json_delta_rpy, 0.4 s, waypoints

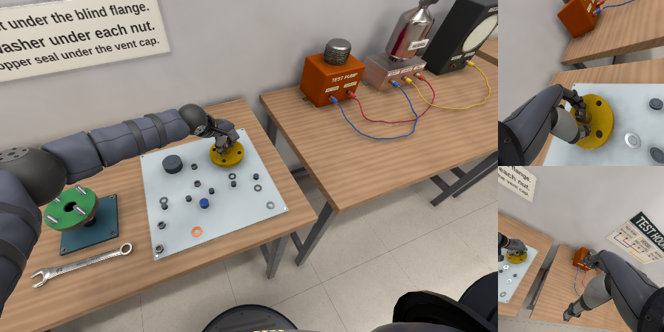R 479 -292 509, 0 0 -100, 100 0 0, 96, tips 15 -12 123, 21 106 124, 4 106 125, -13 107 122, -28 104 102. L 639 -26 41, 0 0 -100, -81 59 0, 33, tips 14 -23 124, 24 -71 125, 7 -71 125, -10 -40 66, -21 -39 60. Camera 124 -13 603, 60 -10 -79, -17 -99 0

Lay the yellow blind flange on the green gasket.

{"right": {"position": {"x": -0.1, "y": -0.1, "z": 0.0}, "rotation": {"roll": 0.0, "pitch": 0.0, "yaw": -0.1}}, "left": {"position": {"x": 0.0, "y": -0.1, "z": 0.2}, "grip": 0.24, "thumb": {"thumb_x": 0.5, "thumb_y": -2.4, "thumb_z": 1.0}, "index": {"index_x": 0.0, "index_y": 8.6, "index_z": 0.1}, "middle": {"middle_x": 0.0, "middle_y": 8.6, "middle_z": 0.1}, "ring": {"ring_x": -0.1, "ring_y": 0.0, "ring_z": 0.0}, "little": {"little_x": 0.3, "little_y": 0.0, "little_z": 0.1}}}
